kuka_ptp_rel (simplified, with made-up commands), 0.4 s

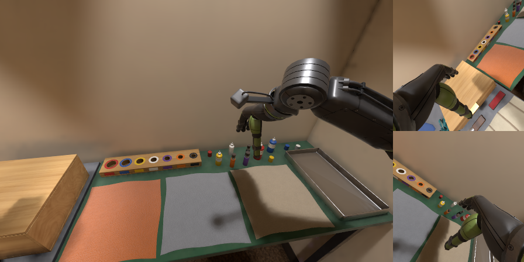R joints 94 56 -65 122 73 -97 61, 445 -210 225, 0 0 -100, 100 0 0, 96, tips 15 -12 123, 21 106 124, 4 106 125, -13 107 122, -28 104 102. L joints 107 94 -58 104 106 -101 -2, 320 451 312, -1 0 -100, -94 34 1, 96, tips 15 12 123, 21 -106 124, 4 -106 125, -13 -107 122, -28 -104 102. Torso joints 323. Base. Head -8 35. Camera 110 -11 509, 81 -12 -57, -14 -99 0

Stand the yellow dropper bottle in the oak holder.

R: PTP_REL {A1 0.10, A2 0.11, A3 0.10, A4 0.31, A5 0.13, A6 -0.13, A7 0.18}
L: PTP_REL {A1 0.11, A2 0.22, A3 0.11, A4 0.16, A5 0.15, A6 -0.10, A7 0.01}
SET_base({forward 53.4, left -3.8, turn_left 0.17})
